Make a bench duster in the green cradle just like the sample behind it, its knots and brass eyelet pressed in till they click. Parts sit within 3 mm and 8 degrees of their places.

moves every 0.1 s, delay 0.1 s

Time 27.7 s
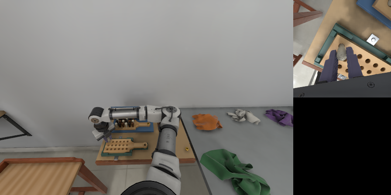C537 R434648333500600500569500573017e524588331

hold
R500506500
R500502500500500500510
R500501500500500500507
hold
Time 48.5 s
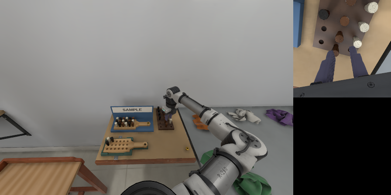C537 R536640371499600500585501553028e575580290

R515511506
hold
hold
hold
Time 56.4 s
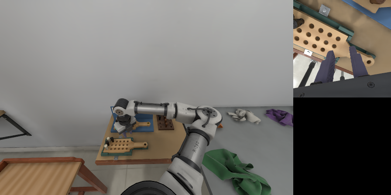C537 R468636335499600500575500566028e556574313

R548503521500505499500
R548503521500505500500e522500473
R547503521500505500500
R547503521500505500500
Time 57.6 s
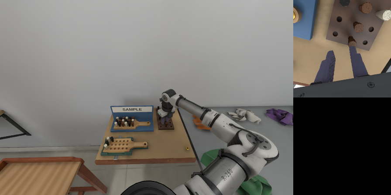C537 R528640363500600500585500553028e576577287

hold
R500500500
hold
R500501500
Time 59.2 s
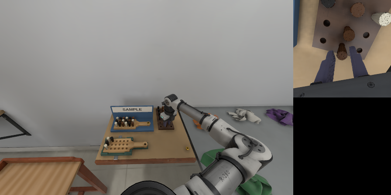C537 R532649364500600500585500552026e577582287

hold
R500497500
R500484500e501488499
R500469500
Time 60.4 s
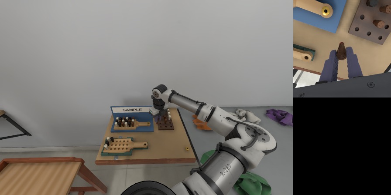C537 R510629355500600500582500557017e574570290

R451500480500495500500
R451500480500494501500
R451501480500494501500e479498526
R451501480500495500500e476496528
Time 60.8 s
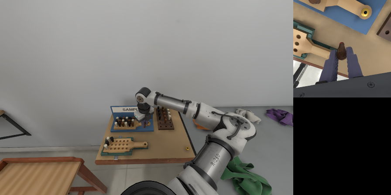C537 R489628346500600500577500564017e568570300

R451501480500495500500e473497529
R451501481500495501500e471497528
R451501481500495501500
R451501480500495500500
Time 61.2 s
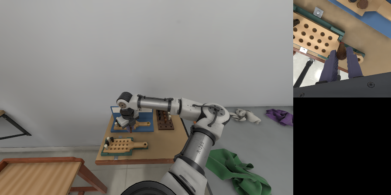C537 R468629338500600500572500570017e556568312

R451501480
R452501481500498501500e459498525
R458500483e462498520
R467500486e468499515
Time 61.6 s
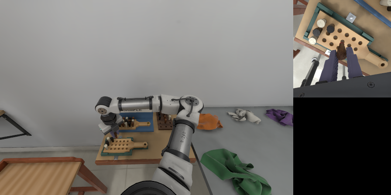C537 R449630330500600500569500573017e539568324

R482500493e483498507
Re495500502
hold
hold
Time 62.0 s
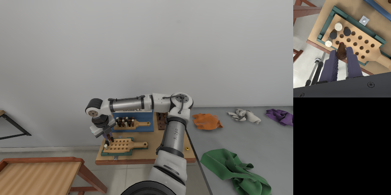C537 R441630326500600500569500573017e531568328

hold
R500500500
R500508499
R500523499
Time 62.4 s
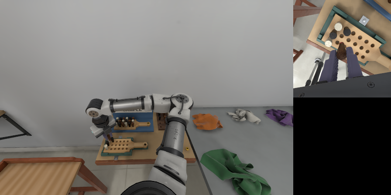C537 R441630326500600500569500573017e531568328

R500531500
R500529500
R500522500e497509501
R500516500e499504500
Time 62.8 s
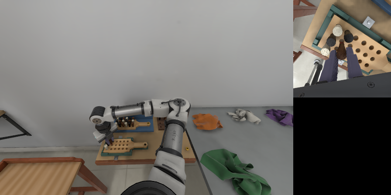C537 R441642326500600500569500573017e531574329

R500513501
R500511500
R500510500
R500509500
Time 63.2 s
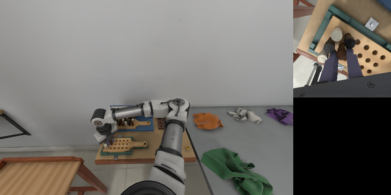C537 R441645326500600500569500573017e530574329

R500510500
hold
hold
R500505500
R500501499499500499510
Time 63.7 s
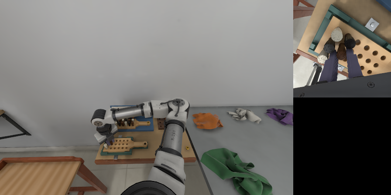C537 R440645327499600501569500573017e530575329

R500501499499500499507
hold
hold
hold
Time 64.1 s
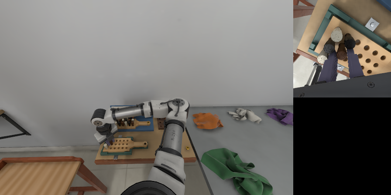C537 R441645326500600500569500573024e530575329

hold
R501497500
R500486500
R500475500
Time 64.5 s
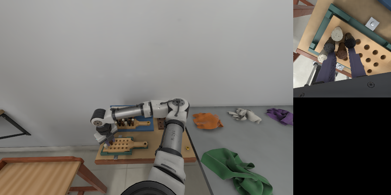C537 R441644326500600500569500573024e530575329

R501472500
R506476503500500500504e506487496
R521486511e522489489
R537494519500501500500
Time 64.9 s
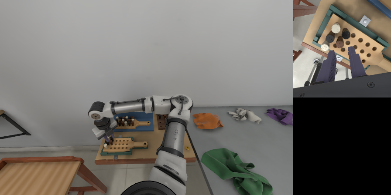C537 R443634327500600500568500573025e532570328

R546499523500503500500
R549501524500505500500
R550503525500506500500e538503473
R550503526500506500500e533500473
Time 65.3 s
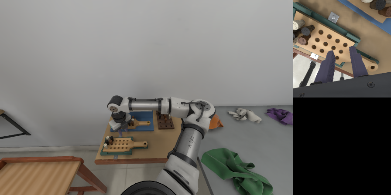C537 R462633337500600500572500569028e548569319

R550504525500505499500e531501473
R550504525500505499500e526503475
R549503525500506500500e524502475
R549503525500506500500e520501477
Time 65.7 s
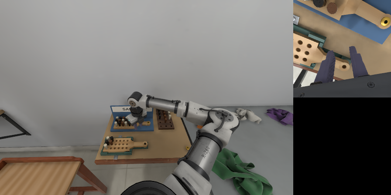C537 R484635349500600500578500563028e562571307

R550504525500506499500e516502480
R550503525500506499500e514503482
R549503525500505500500e512503484
R549503525500505500500e510503486
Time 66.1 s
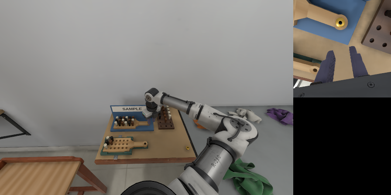C537 R505636360500600500583500556028e569572298

R549504525e507504490
R548505524500502499500e505505493
R540510520e503506496
R529515514e501507499
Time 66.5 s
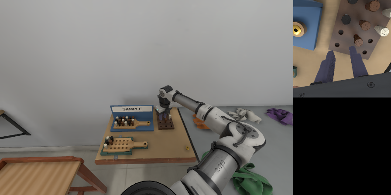C537 R524638369500600500585501553028e572574294

R515511508
R505504503
hold
hold
R500505500e500499501
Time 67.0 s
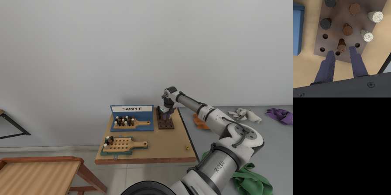C537 R532642373500600500585500552028e573575294

R500511500e500503501
R500513500e501506500
R500514500e500507500
R500509501e500502500
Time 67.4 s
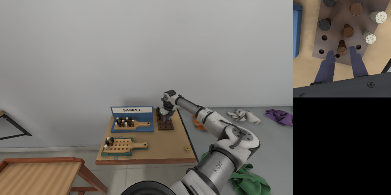C537 R532648373500600500585500552028e573580294

R500504500e500500500
Re500500500
hold
R500500501500500500472
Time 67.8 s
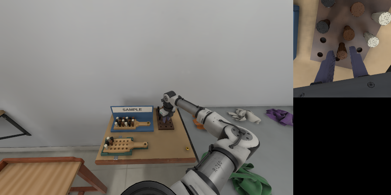C537 R532650373500600500585500552028e572579294

hold
hold
hold
hold
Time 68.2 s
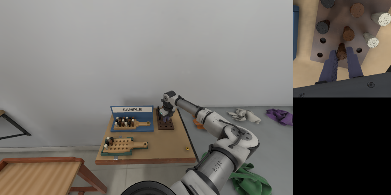C537 R532650374500600500585500552017e572579294

hold
R500497500
R500483500
R499466499
R496456497
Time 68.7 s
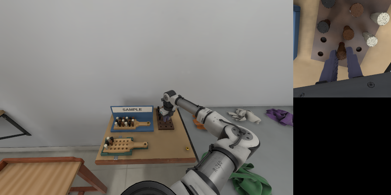C537 R532647374500600500585500552017e572578294

R490456495e500476497
R475468489500498501500e498480500
R459483482500496501500e497490503
R451495477500495500500e494495508
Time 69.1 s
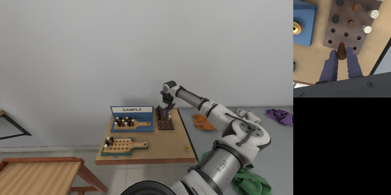C537 R526630371500600500585500553017e572569293

R450499477500495500500e492496511
R450501476500494500500e490499514
R449501476500494500500e488498516
R449501476499494501500e485498519
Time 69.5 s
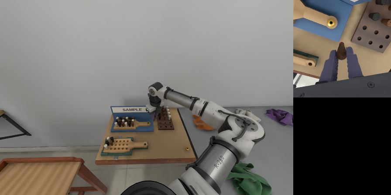C537 R505628361500600501580499560017e569568297

R449501477499494501500e483499521
R449501477500494500500e480498523
R449501476500494500500e476498525
R449501476500495500500e473499526
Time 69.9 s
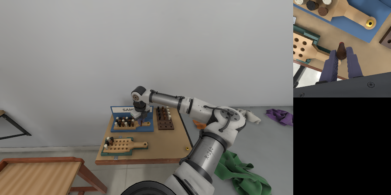C537 R486629351500600500575500566017e562566306

R449501476500495501500e470499526
R449501476500496501500e466497526
R450500477500497500500
R456501479
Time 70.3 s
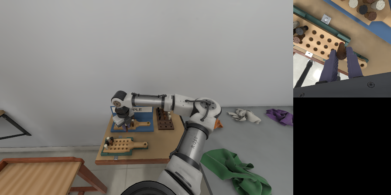C537 R461629339500600500570500572017e548565318

R465501484
R481500491
R494500497
hold
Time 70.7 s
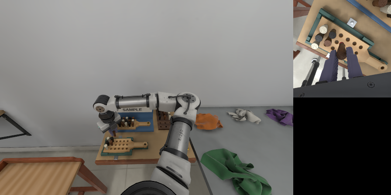C537 R447629333501600500569499573017e536565325

hold
hold
hold
R500515500
R500530501e501512502
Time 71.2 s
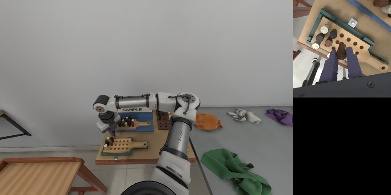C537 R446629332500600500569500573017e536565325

R500532501
R500526500
R500519500
R500514500
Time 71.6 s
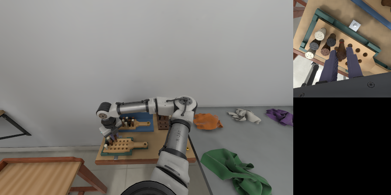C537 R446641332500600500569500573017e535571326

R500512500
R500511500
R500509500
R500510500
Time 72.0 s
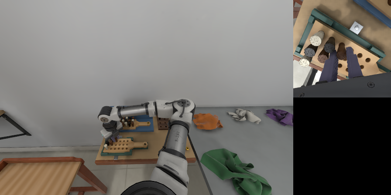C537 R446646333500600500569500573017e535574327

hold
hold
R501506499
R501502499499500500510e502497499
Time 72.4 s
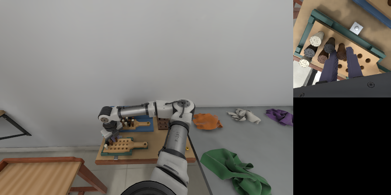C537 R446647333500600501569500573017e535574327

R501501499499500500507
hold
R500501499
hold
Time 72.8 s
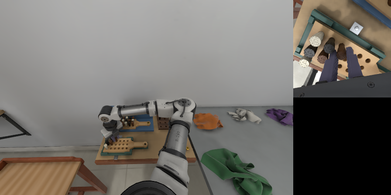C537 R446646332500600500569500573022e536573326

hold
R500498500
R500487500
R500475500
R502471500
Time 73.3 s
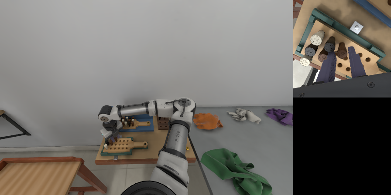C537 R446644332500600500569500573024e536572326

R505476503500500500504
R519485513e518491490
R534494523500502500500e527495484
R544500528500504500500e534499479
